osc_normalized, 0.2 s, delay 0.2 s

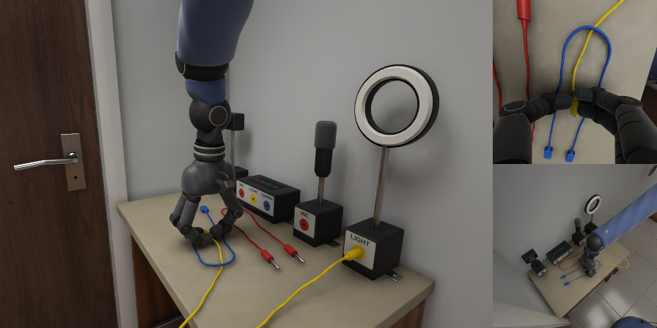R 727 41 7, 1 8 -100, -100 6 -1, 4, tips 0 -15 158, 15 7 161, -15 15 160. Base. Camera 478 -466 304, 55 80 -23, 83 -56 2

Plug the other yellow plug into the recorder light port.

[0.035, 0.028, 0.103, 0.059, -0.034, -0.180, 1.00, 0.000, 0.000, 0.000, 0.000, 0.000, 0.000, 0.000, 0.000, 0.000, 0.000, 0.000, 0.000]
